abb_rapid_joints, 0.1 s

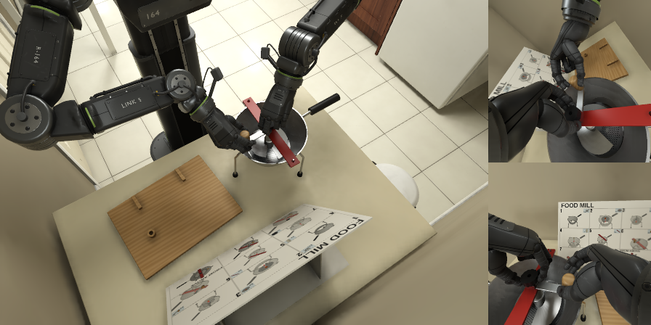R joints 67 42 -95 128 13 -63 131, 459 -6 183, 16 65 -75, 97 -24 0, 29, tips 12 18 104, 20 60 106, 5 60 105, -9 34 55, -18 33 50. L joints 75 46 -88 116 70 -52 12, 457 63 181, -1 2 -100, -49 87 2, 21, tips 13 -23 104, 20 -57 105, 6 -56 105, -8 -33 52, -18 -33 47. Torso joints 802. Base. Camera 827 -235 857, -41 24 -88, 53 85 -1
T_ROB_R: MoveAbsJ [67.5,42.1,-94.9,128.4,13.1,-63.4,131.5], vmax, fine, tool0;
T_ROB_R: g_MoveTo 29.1;
T_ROB_R: Set_thumb [12.3,18.2,104.4];
T_ROB_R: Set_index [20.2,60.1,105.7];
T_ROB_R: Set_middle [5.0,59.7,105.4];
T_ROB_R: Set_ring [-8.7,33.8,55.0];
T_ROB_R: Set_little [-18.3,32.7,50.0];
T_ROB_L: MoveAbsJ [75.1,46.4,-87.9,116.5,69.7,-51.8,11.9], vmax, fine, tool0;
T_ROB_L: g_MoveTo 20.9;
T_ROB_L: Set_thumb [12.8,-22.8,104.4];
T_ROB_L: Set_index [20.0,-56.7,105.3];
T_ROB_L: Set_middle [5.5,-55.9,104.9];
T_ROB_L: Set_ring [-8.0,-33.5,51.6];
T_ROB_L: Set_little [-17.5,-32.8,46.6];
Set_torso [802.1];
Set_base [0.0,0.0,0.0];

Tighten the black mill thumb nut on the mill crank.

T_ROB_R: MoveAbsJ [67.5,42.1,-94.9,128.3,13.2,-63.4,131.4], vmax, fine, tool0;
T_ROB_R: g_MoveTo 28.1;
T_ROB_R: Set_thumb [12.2,18.6,104.4];
T_ROB_R: Set_index [20.1,60.2,105.7];
T_ROB_R: Set_middle [4.9,59.7,105.4];
T_ROB_R: Set_ring [-8.8,33.8,55.1];
T_ROB_R: Set_little [-18.0,32.7,50.1];
T_ROB_L: MoveAbsJ [74.9,42.2,-85.3,102.7,101.6,-57.9,-42.6], vmax, fine, tool0;
T_ROB_L: g_MoveTo 6.4;
T_ROB_L: Set_thumb [12.7,-37.8,100.3];
T_ROB_L: Set_index [18.9,-47.6,103.2];
T_ROB_L: Set_middle [4.5,-49.0,102.8];
T_ROB_L: Set_ring [-8.0,-33.5,50.7];
T_ROB_L: Set_little [-17.4,-32.8,44.9];
